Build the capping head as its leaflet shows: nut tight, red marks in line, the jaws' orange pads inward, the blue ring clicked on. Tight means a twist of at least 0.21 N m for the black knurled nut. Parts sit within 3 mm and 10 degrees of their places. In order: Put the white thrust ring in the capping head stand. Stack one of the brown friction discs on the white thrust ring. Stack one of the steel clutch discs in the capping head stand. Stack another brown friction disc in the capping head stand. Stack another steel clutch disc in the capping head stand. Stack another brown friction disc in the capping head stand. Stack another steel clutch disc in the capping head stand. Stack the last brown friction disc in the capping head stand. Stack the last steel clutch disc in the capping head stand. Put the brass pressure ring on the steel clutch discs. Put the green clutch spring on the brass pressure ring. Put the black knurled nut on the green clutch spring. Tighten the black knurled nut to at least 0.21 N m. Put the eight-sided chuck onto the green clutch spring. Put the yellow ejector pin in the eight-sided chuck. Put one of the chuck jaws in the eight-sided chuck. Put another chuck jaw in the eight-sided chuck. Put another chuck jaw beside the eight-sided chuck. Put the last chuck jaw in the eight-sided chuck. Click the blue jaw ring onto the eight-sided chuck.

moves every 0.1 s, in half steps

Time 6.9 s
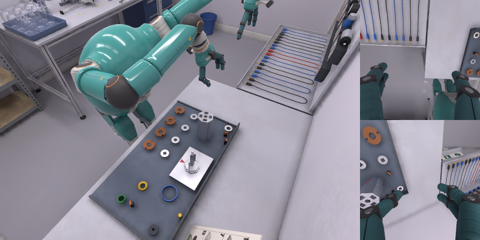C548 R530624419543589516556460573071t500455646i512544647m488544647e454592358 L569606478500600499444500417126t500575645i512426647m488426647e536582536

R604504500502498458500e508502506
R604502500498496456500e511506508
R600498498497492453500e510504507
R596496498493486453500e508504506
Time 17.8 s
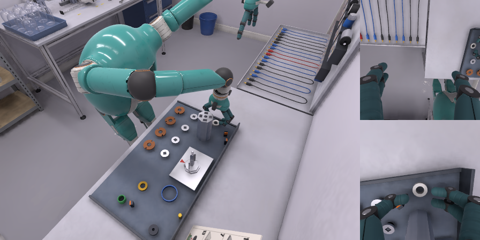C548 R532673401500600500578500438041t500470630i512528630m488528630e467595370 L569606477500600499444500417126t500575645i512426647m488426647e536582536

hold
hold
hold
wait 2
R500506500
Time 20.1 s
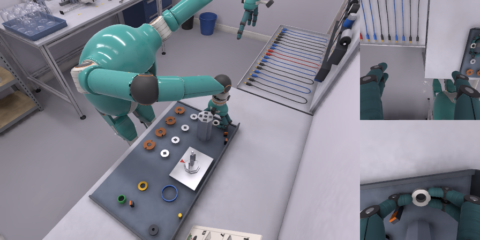C548 R532680401500600500578500437027t500478628i512522629m488522629e468599370 L569606477500600499444500417126t500575645i512426647m488426647e536582536

R500498500t500504499i500495499
R500488500
R500470500500504500500t500505499m500496499
R500442500501522498500e488460505
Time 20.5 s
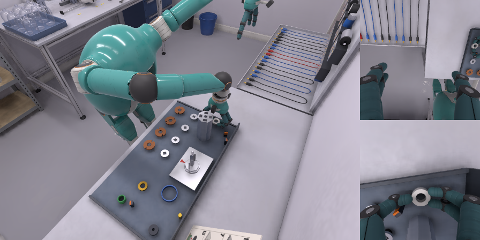C548 R532676401500600500576500435026t500479628i512522630m488522629e467598370 L569606477500600499444500417126t500575645i512426647m488426647e536582536

R500420500500546500500
R498402499500570500500
R497400494502586501500
R491406479502592501500
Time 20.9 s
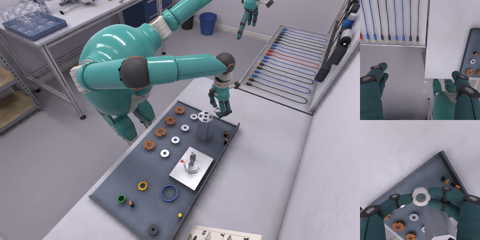C548 R532655400500600500531500405026t500479629i512522630m488522630e463586372 L569606478500600499444500417126t500575645i512426647m488426647e536582536

R482418466502594501500e463444501
R472438449502596501500
R466456439502596501500
R464478431501594503500
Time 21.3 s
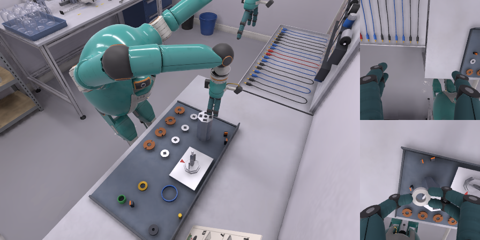C548 R525643388501600501460501408026t500479629i512522630m488522630e454576370 L568606478500600499444499417126t500575645i512426647m488426647e536582536

R461490428499594502500e453474478
R461498428500594500500e453476478
R460498425500596500500e454494467
R458500424502596501500e457504462
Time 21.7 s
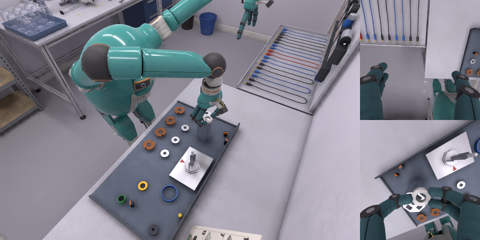C548 R517642372500600500410500457026t500479629i512522630m488522630e444572364 L568606478500600499444499417126t500575645i512426647m488426647e536582536

R458502420502596501500e454512458
R458498417500594500500e452514457
R452504414501594503500e453518460
R455502418500584500500e453518464
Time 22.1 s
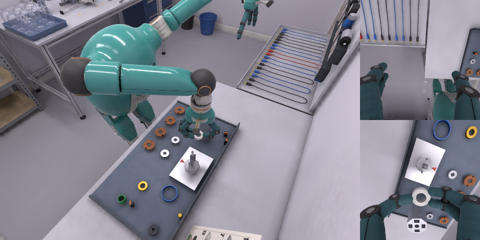C548 R507642354500600501403500526026t500479629i512522630m488522630e434575354 L568606477500600499444499417126t500575645i512426647m488426647e536582536

R459508422500572500500e460520468
R474514450500550500500
R489520478499528502500
R497516494
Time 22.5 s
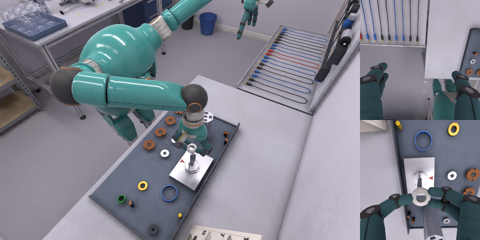C548 R502646345500600500417500556026t500479629i512522630m488522630e428578350 L568606477500600499444500417126t500575645i512426647m488426647e536582536

R501506498500502500500
hold
hold
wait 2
Ri500494498m500495499
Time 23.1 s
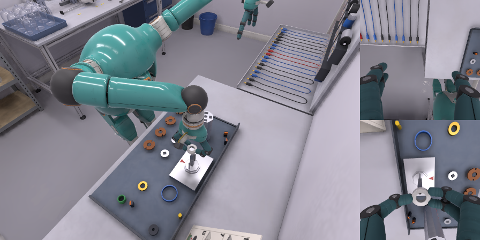C548 R502646345500600500417500556026t500479629i512522630m488522630e428578350 L569606477500600499444500417126t500575645i512426647m488426647e536582536

hold
hold
R502506501
R503516499
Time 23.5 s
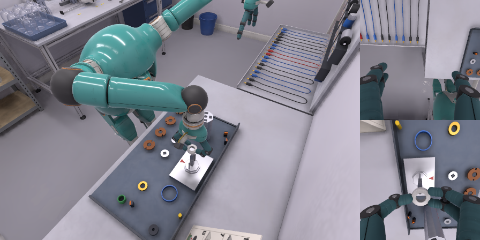C548 R502646345500600500417500556026t500479629i512522630m488521630e428579350 L568606477500600499444500417126t500575645i512426647m488426647e536582536

R503530499
R500538500499500502500
R500536500
R500530500
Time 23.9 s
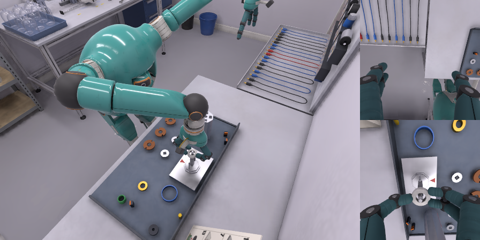C548 R503654345499600500417499555026t500479629i512522630m488521630e429581349 L569606477500600499444500417126t500575645i512426647m488426647e536582536

R500528500
R500532500499500502500
R500540500
R500546500
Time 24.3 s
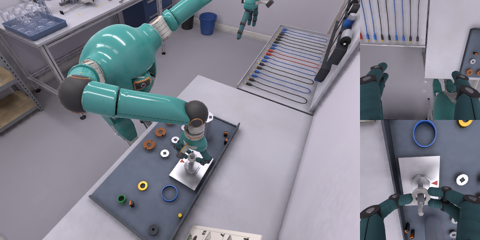C548 R503661345499600499417499555026t500479629i512522630m488521630e431584348 L569606477500600499444500417126t500575645i512426647m488426647e536582536

R500550500501500503500
R502546501
R502534501
R500522500
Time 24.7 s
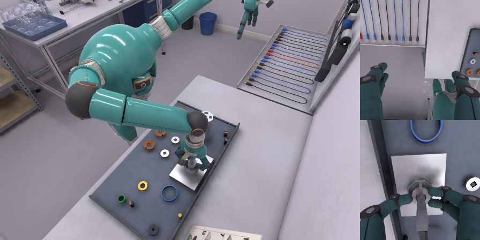C548 R503670345497600500417498555026t500479629i512522630m488521630e433588347 L569606477500600499444500417126t500575645i512426647m488426647e536582536

R498510499
R498508499
hold
hold
Rt500504499i500496499m500496499
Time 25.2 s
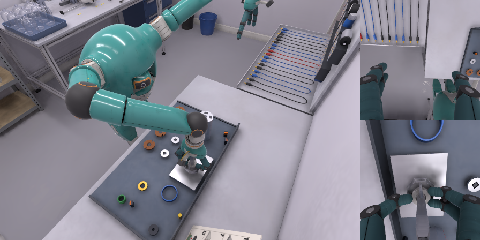C548 R503671345498600500417498555026t500479629i512522630m488521630e433588347 L568606478500600499444500417126t500575645i512426647m488426647e536582536

Rt500501500i500498500m500499500
Rt500499500i500501500m500501500
Rt500498500i500502500m500502500
Rt500497500i500504500m500504500
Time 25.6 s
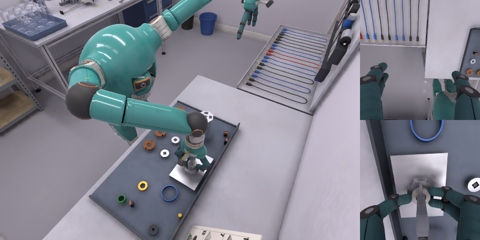C548 R503671345498600500417498555030t500477629i512523631m488523631e433588347 L568606478500600499444500417126t500575645i512426647m488426647e536582536

Rt500495501i500505500m500505500
Rt500495500
hold
hold
Rm500501500
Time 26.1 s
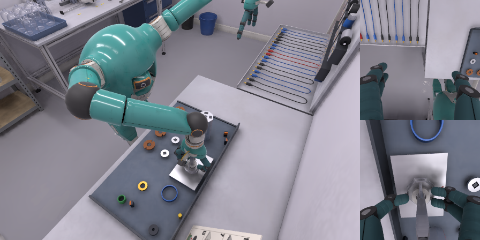C548 R503671345498600500417498555039t500471629i512528631m488528631e433588347 L568606478500600499444500417126t500575645i512426647m488426647e536582536

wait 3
R498502499
R498494499
R498480499e499486506
R500468500
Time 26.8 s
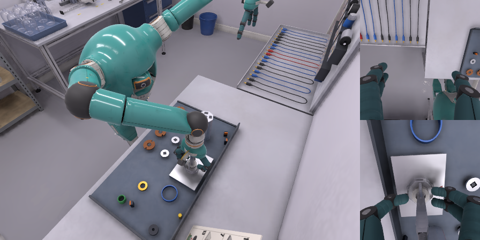C548 R503669345497600500417498555040t500471629i512528631m488528631e433587347 L569606477500600499444500417126t500575645i512426647m488426647e536582536

R500470500
R500480500
R500492500
hold
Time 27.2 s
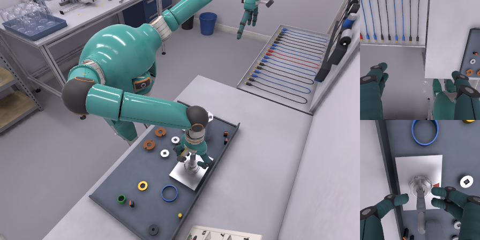C548 R503664345497600500417498555040t500471629i512528631m488528631e432585348 L568606477500600499444500417126t500575645i512426647m488426647e536582536

hold
Rt500498502i500502502m500502502
R500500500t500490510i500512510m500511510
Rt500472517i500528516m500528516
Rt500465514i500534513m500534513
